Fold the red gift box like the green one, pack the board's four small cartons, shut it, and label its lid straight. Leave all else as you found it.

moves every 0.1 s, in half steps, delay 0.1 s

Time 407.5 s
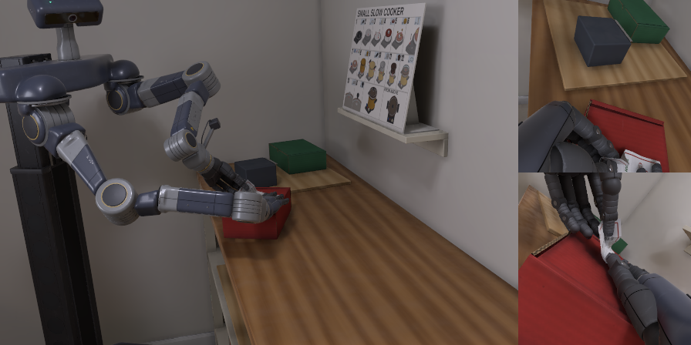C516 R494636589512589545523454586029t556606570i528646594m504655600r482645598l461621588e410597546 L481613610578563494516471406000t515459624i522450625m504451623r487452621l472451609e453541652

Rt501496506i499498501r500500498
Rt499497507i499498501m500496504r500500497
Rt499496507i499497503m500497503
Ri499496505m500496505 Lt504490496i498510496
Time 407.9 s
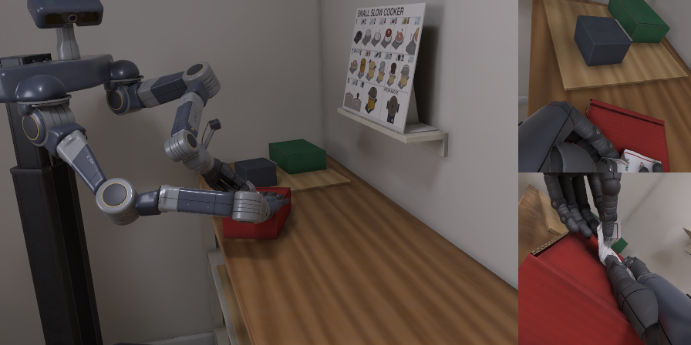C516 R494636589512589544523454586031t555605573i527646591m504656599r482646597l461621588e410597546 L481614610578563494516471406000t515459624i522450625m504451624r487452621l472451609e453542652

Rt500496506m500495505r500499500 Lt502496499i499504499m500501500
Rt499497506i500495507r500501500 Lt500501500i500499500m500499500
Rt501496506m500494506 Lt500502500i500499500m500498500r500498500l500498500
Rt500497505i499495507m500495505r500500501 Lt500503500i500498499m500497499r500496500l500496500
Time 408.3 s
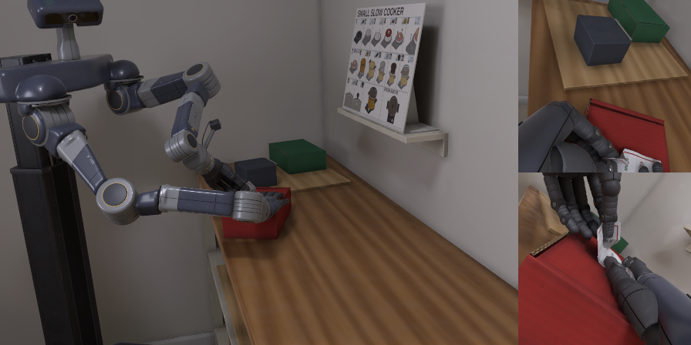C516 R494637589511589544523454586032t555604575i527646592m504655599r482646595l461621588e410597546 L481614610578563494516471406000t515460624i522447626m504449624r487452621l472451609e453542652

Rm500496505r500499503 Lt500504500i501496500m500496500r500495500l500495500
Ri499495507 Lt500511501i500489499m500489501r500485501l500485500
Lt500511500i500486499m500487501r500488500
Ri499495507m500494507r500499501 Lt500509500i500485498m500489501l500491500
